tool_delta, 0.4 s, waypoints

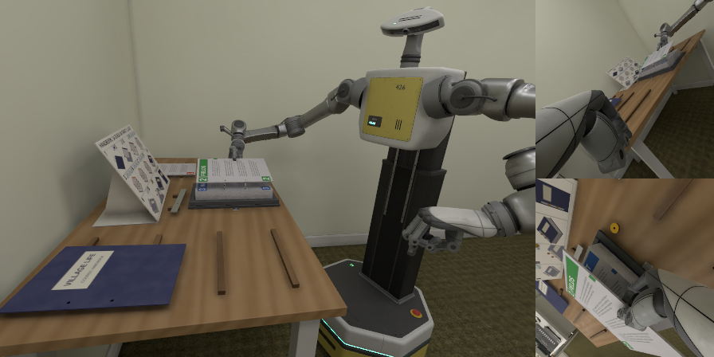R -130 297 1154, 20 1 -98, -15 99 -2, 0, tips 19 50 132, 24 66 134, 6 64 134, -11 46 61. L 332 309 493, -34 93 14, 86 37 -36, 0, tips 22 -47 87, 19 -52 134, 6 -47 80, -11 -43 72. Base. Camera 1180, 2 31 95, 100 -6 0

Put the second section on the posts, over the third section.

R498508519501500500500t498532481i499482492m500486494r500499500 L500500500500500500500t500500499i500499501m500501501r500500500 B500500500
